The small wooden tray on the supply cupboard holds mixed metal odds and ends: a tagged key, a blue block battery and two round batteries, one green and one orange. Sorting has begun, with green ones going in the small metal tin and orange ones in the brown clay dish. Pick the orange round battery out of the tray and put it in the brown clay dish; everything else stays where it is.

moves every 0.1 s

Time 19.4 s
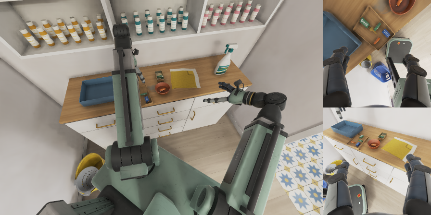C557 R571626358439550562571499570126t500425646i512574647m488574647e594600300 L459627392500600500585500447126t500575645i512426647m488426647e463576369

R500499500t500501500i500499500m500499500 L500499500
R495500501498500501500t500512500i500488500m500488500 L497499499501499500500
R487502503496500502500 L492498499502498500500
R475505506492501502500t500511499i500489499m500489499 L485497498504496501500
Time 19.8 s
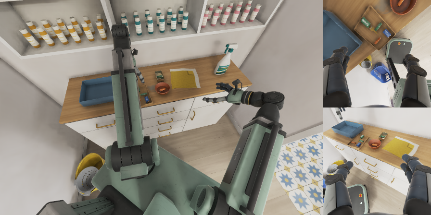C557 R569626359439551561571502570110t500436646i512562647m488562647e593600301 L457627392500600502586501449126t500575645i512426647m488426647e462576368

R464507509488502502500t500507499i500490499m500490499 L479497497505495501500
R453509512486502500500t500506500i500489500m500489500 L473496496506493502500
R445511513485502498500t500506500i500488500m500488500 L470496495507492502500
R439513514487502495500t500506500i500488500m500488500 L466495494507491502500
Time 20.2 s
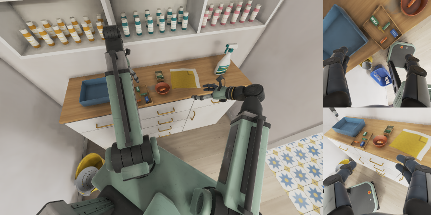C557 R552630363440560553573513567089t500444646i512550647m488550647e582598307 L448626391498600509590506456126t500575645i512426647m488426647e456575364

R437513514490503492500t500507500i500488500m500488500 L464495492508491502500
R436513514493503490500t500508500i500488500m500488500 L462495490508490503500
R436514514497503489500t500509500i500495500m500495500 L462495489509490504500
R436515514500504489500t500509500i500495500m500495500 L462495488509490504500
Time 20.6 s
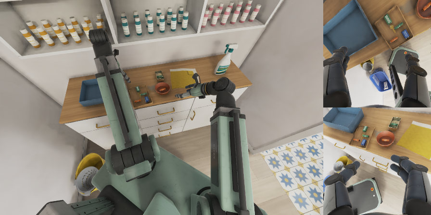C557 R530636368450571549577510564069t500453646i512539647m488539647e561597313 L435624388493598519594513468126t500575645i512426647m488426647e448575357

R436516514503504490500t500509500i500496500m500496500 L463495487509490504500
R436516513505505491500t500509500 L465495486508490504500
R437518513505505492500t500501500i500498500m500498500 L467495486507491504500
R437519513502505493500t500504499i500494499m500494499 L470495486507492504500
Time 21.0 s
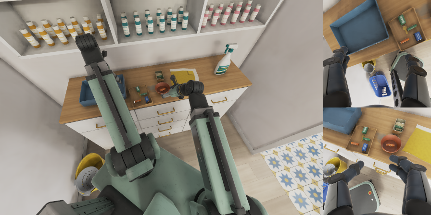C557 R508642373461574555581498559058t500460646i512535647m488535647e538600315 L422623384487595527596519480126t500575645i512426647m488426647e441576348

R438519514497505493500t500502500i500498500m500498500 L473495487506492504500
R438521515494506493500t500507499i500496499m500496499 L477496488505493504500
R439522516493506493500t500502500i500501500m500501500 L481497490504494503500
R439525516493506493500t500501500i500502500m500502500 L487498493
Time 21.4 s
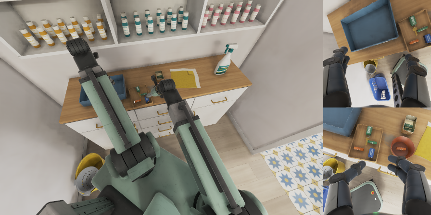C557 R489649378471580553584495554050t500465645i512532646m488532646e516603323 L414622380481593531597523489126t500575645i512426647m488426647e438576342

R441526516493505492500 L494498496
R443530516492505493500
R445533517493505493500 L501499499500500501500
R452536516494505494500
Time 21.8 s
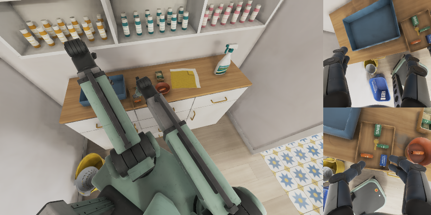C557 R467661385483587546587491549053t500464645i512534646m488534646e493608334 L412622379480593532597524490126t500575645i512426647m488426647e437576341

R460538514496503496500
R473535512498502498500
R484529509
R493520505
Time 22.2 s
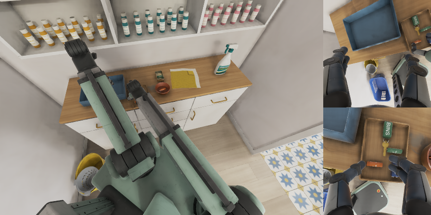C557 R457673389486589544588490547053t500464645i512534646m488534646e480617341 L413622379480593532596524490126t500575645i512426647m488426647e437576341

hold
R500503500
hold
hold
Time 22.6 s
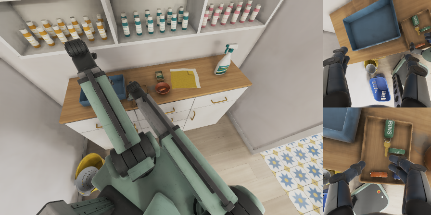C557 R457675389486589544588490547053t500464645i512534646m488534646e479619341 L413622379480593532596524490126t500575645i512426647m488426647e437576341

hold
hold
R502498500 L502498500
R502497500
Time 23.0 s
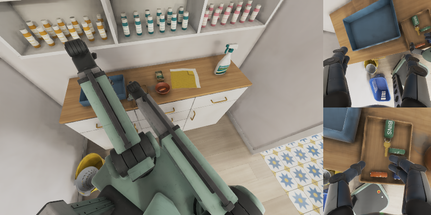C557 R457675389486589544588490547053t500464645i512534646m488534646e479619341 L413622379480593532596524490126t500575645i512426647m488426647e437576341

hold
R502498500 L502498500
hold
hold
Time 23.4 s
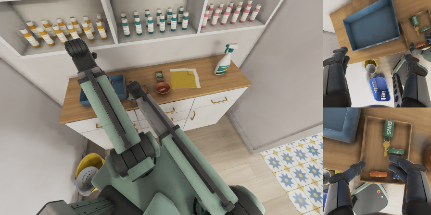C557 R457674389486589544588490547053t500464645i512534646m488534646e479619341 L413621379480593532596524490126t500575645i512426647m488426647e437576341

R502500499
R506501493499499500500
R511502487498497500500
R514502484498497499500
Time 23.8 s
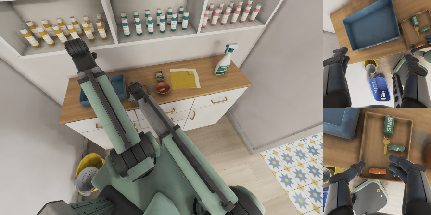C557 R459675387486589543587491549053t500464645i512534646m488534646e481619340 L413621379480593532596524490126t500575645i512426647m488426647e437576341

R513502485499497499500
R508501490
hold
hold
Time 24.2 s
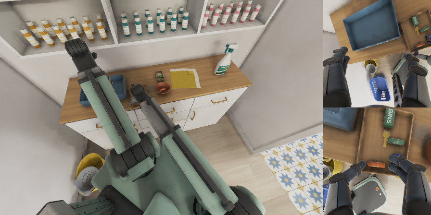C557 R461676383485589542586490551053t500464645i512534646m488534646e484620337 L413621379480593532596524490126t500575645i512426647m488426647e437576341

hold
hold
R501501500499500501500
R502504500
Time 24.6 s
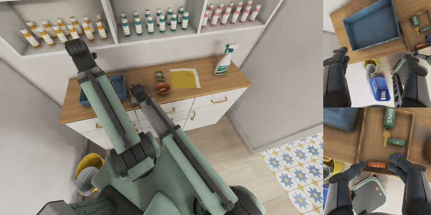C557 R461676383485590542586491551053t500464645i512534646m488534646e484620337 L413621379480593532596524490126t500575645i512426647m488426647e437576341

R502505500
R502506500500501500500
R501505500
R501506500
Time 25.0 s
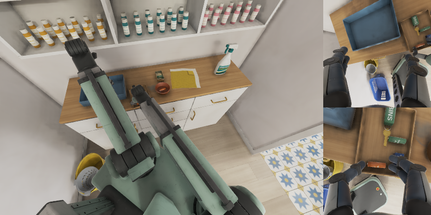C557 R462678383485590542586491550053t500464645i512534646m488534646e484621337 L413621379480593532596524490126t500575645i512426647m488426647e437576341

R501506500
R501506500
R500505500
R500505499
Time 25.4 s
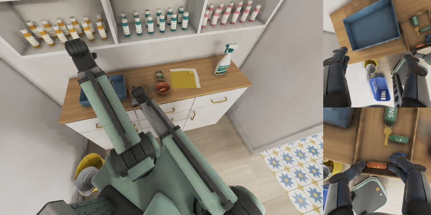C557 R461681383485590542586491550053t500464645i512534646m488534646e484623337 L413621379480593532596524490126t500575645i512426647m488426647e437576341

R499505499
R499505499
R499506499
R499506499
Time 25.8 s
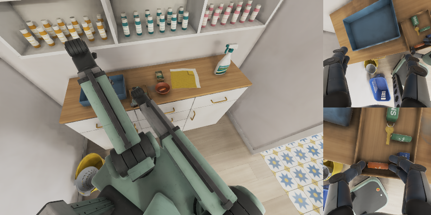C557 R461682383485590542586491550052t500465645i512534646m488534646e483625337 L413621379480593532596524490126t500575645i512426647m488426647e437576341

R501499500
R501499500
hold
Rt500499501
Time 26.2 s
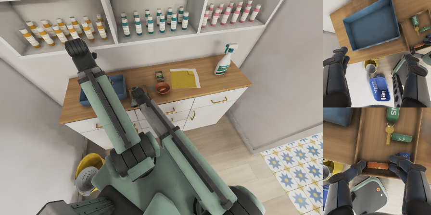C557 R461682383485590541586491550052t500465645i512534646m488534646e483625337 L413621379480593532596524490126t500575645i512426647m488426647e437576341

hold
hold
Rt500500501i500499500m500499500
Rt500505500i500495500m500495500
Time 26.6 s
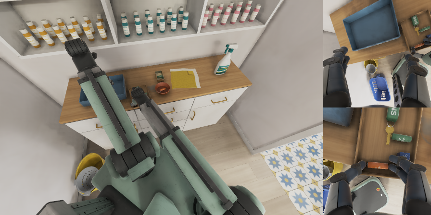C557 R461682383485590541586491550052t500465646i512534646m488534646e483625337 L413621379480593532596524490126t500575645i512426647m488426647e437576341

R500500499
Rt500506499
Rt500501499i500500501m500500501
Rt500505499i500498500m500496500
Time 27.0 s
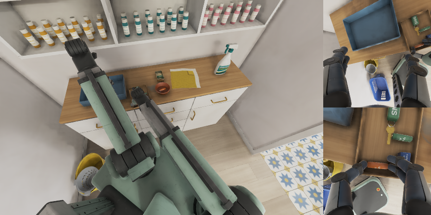C557 R460682383485590542586491550046t500468645i512530647m488533647e483625337 L413621379480593532596524490126t500575645i512426647m488426647e437576341

Rt500509498i500495499m500492499
Rt500511498i500493498m500490498
hold
Rt500511497i500495499m500488497
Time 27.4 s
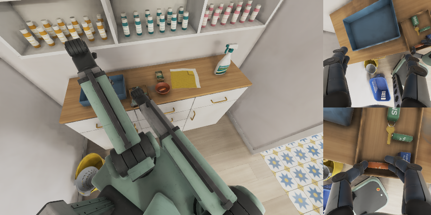C557 R460682383485590542586491550040t500471645i512524645m488533647e483625337 L413621379480593532596524490126t500575645i512426647m488426647e437576341

Rt500510498
Ri500497500m500486497
hold
hold
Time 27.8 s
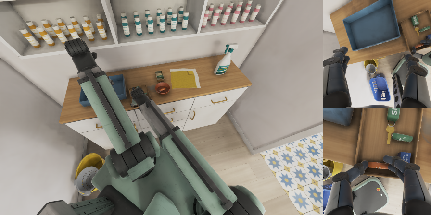C557 R460682383485590542586491550038t500472645i512521645m488533647e483625337 L413621379480593532596524490126t500575645i512426647m488426647e437576341

R501498501t500508498i500501500m500489498
R502493501
R503486502t500507498m500490498
R507476505501499500500t500507499m500489498
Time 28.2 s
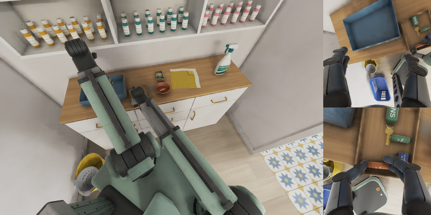C557 R461680383485590542586491550039t500472645i512522645m488533647e483624337 L413621379480593532596524490126t500575645i512426647m488426647e437576341

R512469510502499499500m500487498
R523466519503498499500
R532466528504497498500
R540472535505497497500t500508498m500489498
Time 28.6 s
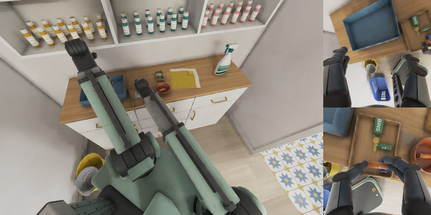C557 R469669390486588544585488552039t500471646i512522645m488532647e489615340 L413621379480593532596524490126t500575645i512426647m488426647e437576341

R544479539506496497500m500490498
R547488540506497497500t500505499i500503501m500492499
R548493541506497497500i500502501
R547499541505497498500t500506499m500490498
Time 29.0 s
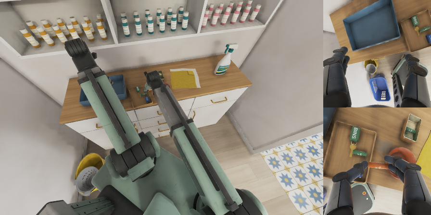C557 R482665403487586549582482554040t500471646i512524646m488533647e500612350 L413621379480593532596524490126t500575645i512426647m488426647e437576341

R546505541505497498500m500489498
R542510537504498498500i500499500
R537514532
R528515524502499499500
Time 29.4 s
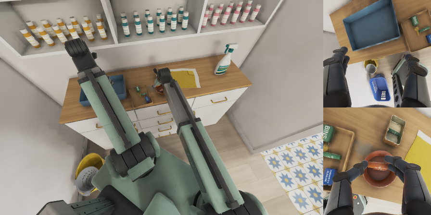C557 R498668417488584553580477555040t500471646i512523646m488532647e512616360 L413621379480593532596524490126t500575645i512426647m488426647e437576341

R519514516t500504499i500502500m500493498
R511509508t500503499i500503500m500494499
hold
Rt500504499i500501500m500492499
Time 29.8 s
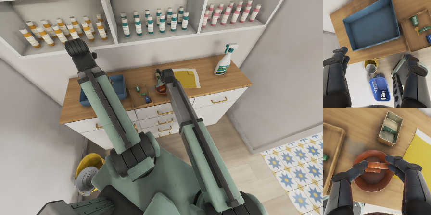C557 R502671420487584553580476556042t500470646i512526646m488532647e516619363 L413621379480593532596524490126t500575645i512426647m488426647e437576341

R501499500t500507499i500498500m500490498
Rt500509498i500497500m500489498
R501500500t500511497i500495499m500488497
R501501500m500487497
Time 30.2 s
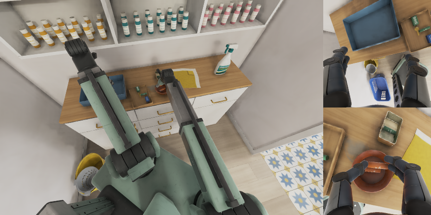C557 R502672420487584553580476556039t500471645i512522645m488532647e516619363 L413621379480593532596524490126t500575645i512426647m488426647e437576341

R502504500500500499500t500509498m500489498
R502505500t500508498i500501500
R502506500500501499500t500507498m500489498
R502506500500501499500t500507499m500490498
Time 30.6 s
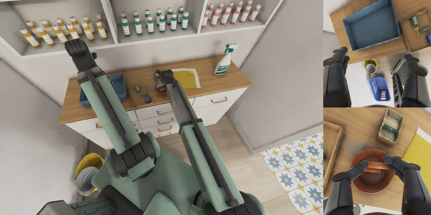C557 R502674420489584553580475555039t500471645i512522645m488533647e516621363 L413621379480593532596524490126t500575645i512426647m488426647e437576341

R502506500
R501506499501500499500m500488497
R501506499
R501506499m500490498
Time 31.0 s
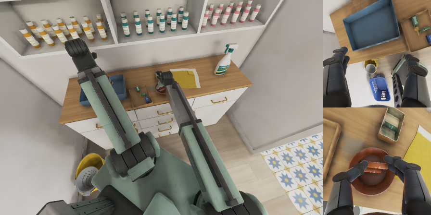C557 R503676420490583554579474555039t500471646i512522645m488532646e515623363 L413621379480593532596524490126t500575645i512426647m488426647e437576341

R501506500
R501505500
R501505500
R501505500t500506498
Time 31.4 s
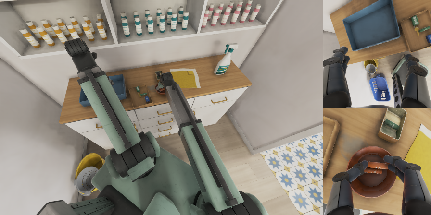C557 R503678420490583554579474555039t500471646i512522645m488532647e515625363 L413621379480593532596524490126t500575645i512426647m488426647e437576341

R501506500i500501501
R501506500
R501506499t500507499m500489498
R501506499t500509498i500499499m500488497
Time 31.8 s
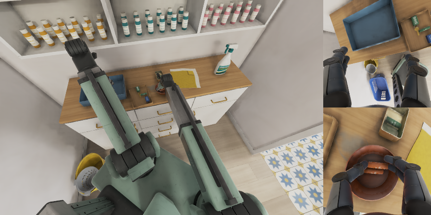C557 R503681420490583554579474555040t500471646i512524646m488532647e515627363 L413621379480593532596524490126t500575645i512426647m488426647e437576341

R501506499i500498499
Rt500508498
R501499500m500489498
hold
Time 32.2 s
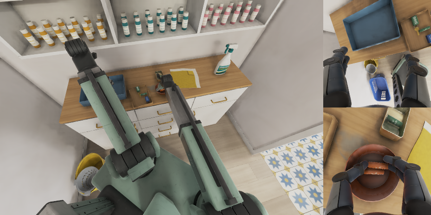C557 R503681420489583554580474555039t500471645i512522645m488532646e516628363 L413621379480593532596524490126t500575645i512426647m488426647e437576341

hold
hold
hold
Rm500487498
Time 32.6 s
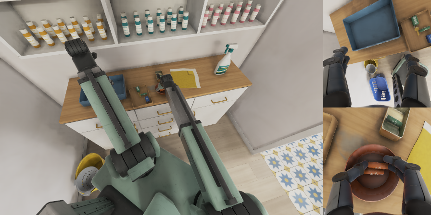C557 R503681420490583554579474555039t500471645i512522645m488533646e515628363 L413621379480593532596524490126t500575645i512426647m488426647e437576341

Rt500506499m500490498
Rt500502500m500496500
Rt500499500i500501500m500501500
Rt500497500i500503500m500503500
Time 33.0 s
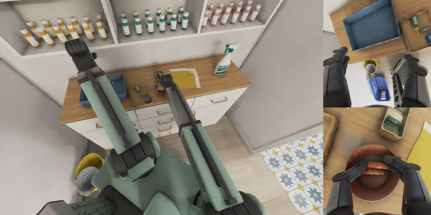C557 R503681420490583554579474555041t500470646i512522645m488533647e515628363 L413621379480593532596524490126t500575645i512426647m488426647e437576341

hold
hold
hold
R501498499m500503500
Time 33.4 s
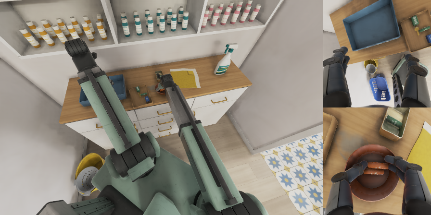C557 R503681420490583554579474555043t500469646i512525645m488533647e516628363 L413621379480593532596524490126t500575645i512426647m488426647e437576341

R501495498t500496500i500502500m500505500
R502488496m500506500
R502482494t500494500i500505500m500507500
R503473489t500487500i500518501m500513500
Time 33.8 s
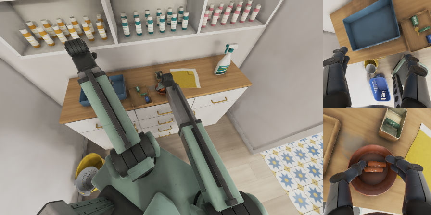C557 R503677419490583554579474555053t500464646i512528645m488540647e516625362 L413621379480593532596524490126t500575645i512426647m488426647e437576341

R504466484i500518501m500508500
R506458477m500504500
R507455471
R508458469i500503500m500499500
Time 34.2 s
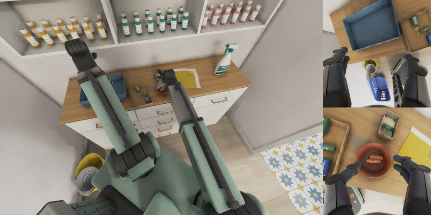C557 R505663411490583554579474555074t500454646i512544646m488546647e517614355 L413621379480593532596524490126t500575645i512426647m488426647e437576341

R507464470
R506474476
R505482481
R504490489
